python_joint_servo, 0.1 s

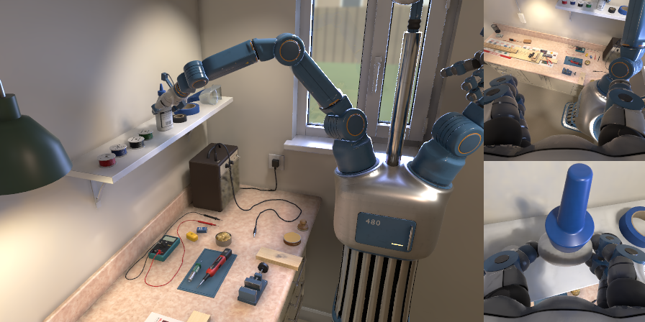R joints 43 15 -25 78 126 -39 -18, 186 -807 618, -20 -75 -63, -97 26 0, 60, tips 0 -42 116, 16 41 117, -15 40 118. L joints -54 -29 -29 111 14 68 39, 283 111 788, 19 -82 -55, -96 -28 9, 115, tips 0 72 116, 15 -71 117, -15 -71 117. Torso joints 529. Camera 1314 -53 1001, -84 -34 -42, -36 93 -3
right.servo_j([0.748, 0.265, -0.436, 1.355, 2.201, -0.675, -0.310])
right.gripper.move(0.060)
right.move_thumb(0.000, -0.042, 0.116)
right.move_index(0.016, 0.041, 0.117)
right.move_middle(-0.015, 0.040, 0.118)
left.servo_j([-0.944, -0.498, -0.514, 1.944, 0.249, 1.188, 0.676])
left.gripper.move(0.115)
left.move_thumb(0.000, 0.072, 0.116)
left.move_index(0.015, -0.071, 0.117)
left.move_middle(-0.015, -0.071, 0.117)
torso.move(0.529)

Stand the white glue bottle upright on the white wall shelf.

right.servo_j([0.750, 0.266, -0.434, 1.355, 2.206, -0.677, -0.316])
right.gripper.move(0.062)
right.move_thumb(0.000, -0.044, 0.116)
right.move_index(0.015, 0.043, 0.117)
right.move_middle(-0.015, 0.042, 0.118)
